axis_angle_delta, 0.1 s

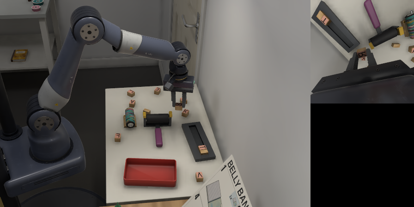R 550 -113 118, 5 -3 -100, -78 63 -6, 27. Base. Camera -65 -1048 1000, 37 69 -62, 88 -47 1

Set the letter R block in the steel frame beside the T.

position: 0.6 -6.6 -0.1; rotation: -0.13 -0.14 0.98 8.7; gripper: 1.6
